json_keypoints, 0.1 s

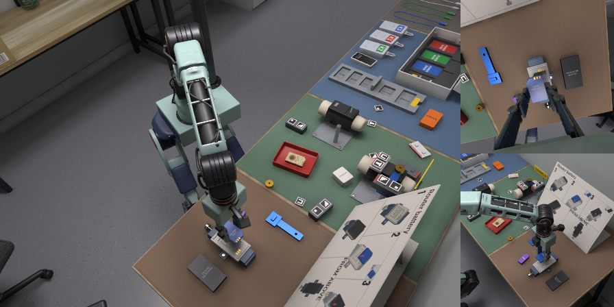R 561 -168 97, 0 1 -100, 28 -96 -1, 39. Base. Camera 955 -334 954, -56 28 -78, 54 84 -9
{"arm": {"points": [560.4, -169.1, 217.4, 552.3, -139.5, 97.8, 568.7, -196.0, 97.1]}, "base": [0.0, 0.0, 0.000]}

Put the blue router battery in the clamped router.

{"arm": {"points": [563.5, -179.6, 198.4, 557.5, -154.9, 78.5, 571.5, -203.3, 78.4]}, "base": [-0.1, 0.0, 0.000]}
